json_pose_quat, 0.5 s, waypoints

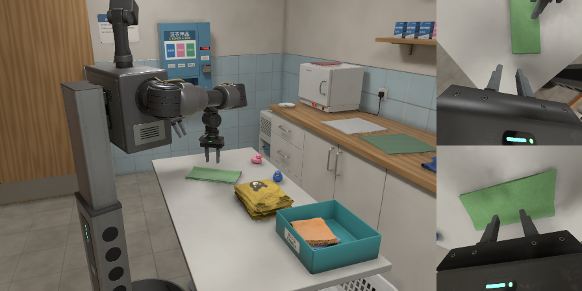R 474 57 892, 0 0 -100, -57 82 0, 43. L 437 277 980, 20 -43 -88, -93 -35 -4, 30. Base. Camera -433 -1229 1533, 56 76 -34, 80 -60 -2
{"right": {"position": [0.474, 0.057, 0.892], "rotation": [0.001, -0.301, 0.954, 0.000], "gripper": 0.043}, "left": {"position": [0.437, 0.277, 0.980], "rotation": [0.125, 0.795, -0.555, 0.212], "gripper": 0.030}, "base": [0.000, 0.000, 0.000]}

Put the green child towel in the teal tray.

{"right": {"position": [0.478, 0.059, 0.819], "rotation": [0.000, -0.305, 0.952, 0.000]}}
